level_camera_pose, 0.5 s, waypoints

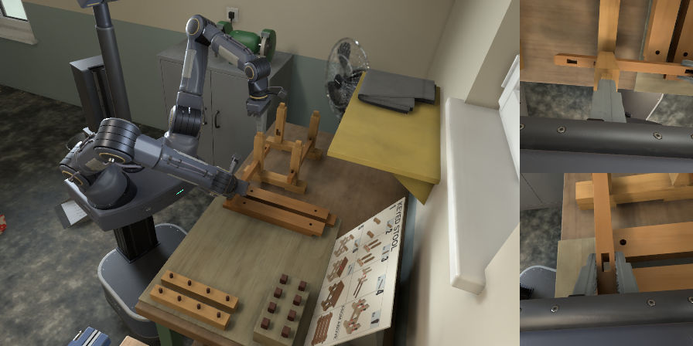R -27 836 965, 27 68 68, 93 1 -38, 20. L 40 690 1131, 10 99 -4, -37 0 -93, 0. Base. Camera 928, 3 62 78, 100 -5 0
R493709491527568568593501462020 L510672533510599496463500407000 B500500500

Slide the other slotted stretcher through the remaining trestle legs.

R501709510528568568593500462000 L510674533510599496462500408000
